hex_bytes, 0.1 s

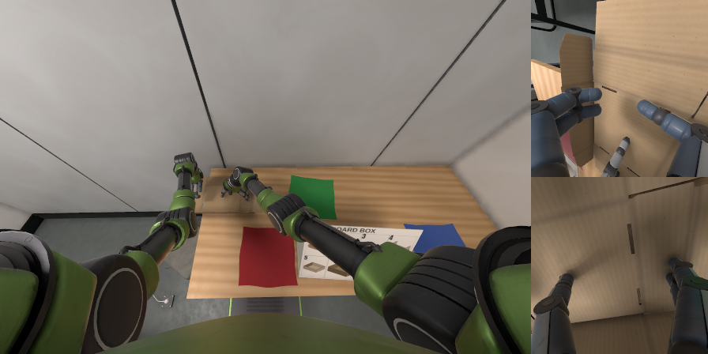R -171 891 471, 1 100 0, 100 -1 -9, 126, tips 0 -75 146, 12 74 147, -12 74 147. L -366 861 465, 2 86 -50, -4 50 86, 44, tips 0 31 129, 12 -29 130, -12 -30 130. Base. Camera 907, 0 83 56, 100 0 0

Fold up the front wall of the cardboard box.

7F48017F47F57F57D8137800800800800800800800800800800800800800800800A84800800800800800800800800800800800800
